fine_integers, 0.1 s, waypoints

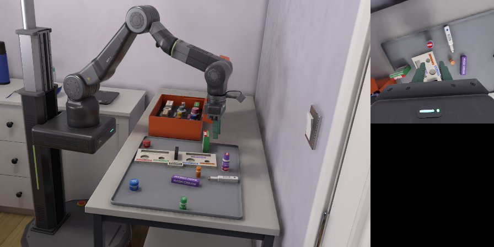R 690 -194 982, 8 0 -100, -7 -100 0, 36. Camera 800 -1412 1511, -17 91 -38, 98 21 6
68996,-19422,98180,-31367,1040,-1238,3570

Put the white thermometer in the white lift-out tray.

71898,-23699,96366,-31382,-467,-917,3570
